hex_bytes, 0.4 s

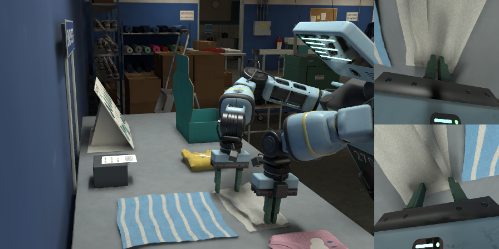R 128 500 1172, -6 100 -2, -97 -6 -22, 53. L 223 501 974, -7 100 -2, 97 7 22, 7. Base. Camera 515, 0 24 97, 100 0 0

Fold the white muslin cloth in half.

8028328028008008007E58008227FE7FF8017F6FDB800800800
